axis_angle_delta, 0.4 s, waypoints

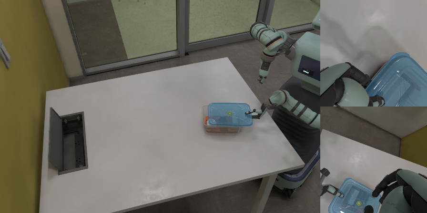R 521 -113 403, -43 -32 -85, 81 29 -52, 10, tips 15 23 90, 15 56 92, 5 37 62. L 503 -156 99, 65 -75 -11, 0 -14 99, 0, tips 13 -33 103, 17 -44 105, 3 -43 105. Base. Camera 1626 384 1316, -47 -54 -69, -72 70 -5

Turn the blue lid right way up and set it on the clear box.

right position: 0.0 0.0 0.0; thumb: 0.0 0.0 0.0; index: 0.0 0.0 0.0; middle: 0.0 0.0 0.0
left position: 0.1 0.1 -0.8; thumb: 0.2 -3.4 -2.1; index: -0.2 2.5 -1.5; middle: 0.1 1.6 -1.0
